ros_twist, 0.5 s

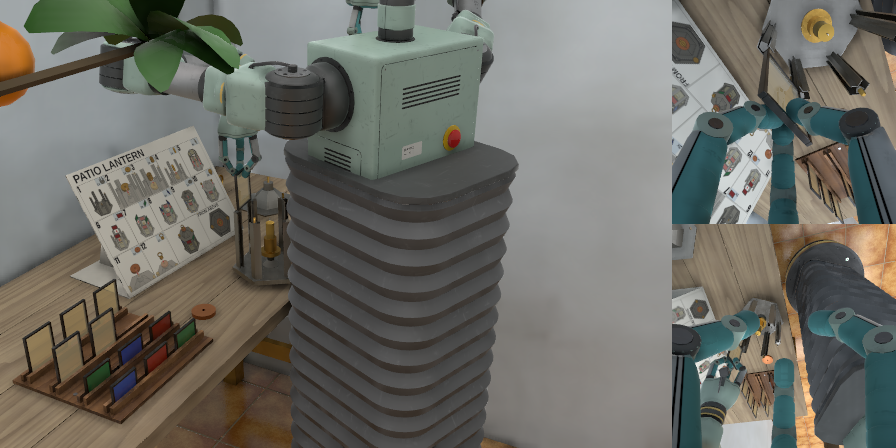R 342 -239 508, 0 0 -100, -95 32 0, 44, tips 0 -30 147, 26 15 147, -26 15 146. L 440 53 246, -1 -1 -100, -93 -36 1, 1, tips 0 11 146, 4 -6 143, -6 -5 147. Base. Camera -863 939 854, 67 -61 -43, -67 -74 1

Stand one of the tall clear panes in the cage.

right_twist: {linear: {x: 0.000, y: 0.001, z: 0.000}, angular: {x: 0.00, y: 0.00, z: 0.00}}
right_gripper: {position: 0.044}
right_thumb: {thumb_x: 0.000, thumb_y: 0.000, thumb_z: 0.000}
right_index: {index_x: 0.000, index_y: 0.000, index_z: 0.000}
right_middle: {middle_x: 0.000, middle_y: 0.000, middle_z: 0.000}
left_twist: {linear: {x: 0.004, y: -0.004, z: -0.019}, angular: {x: 0.09, y: 0.04, z: 0.00}}
left_gripper: {position: 0.013}
left_thumb: {thumb_x: 0.000, thumb_y: 0.000, thumb_z: 0.000}
left_index: {index_x: 0.000, index_y: 0.000, index_z: 0.000}
left_middle: {middle_x: 0.002, middle_y: -0.001, middle_z: 0.000}
cmd_vel: {linear: {x: 0.000, y: 0.000}, angular: {z: 0.000}}
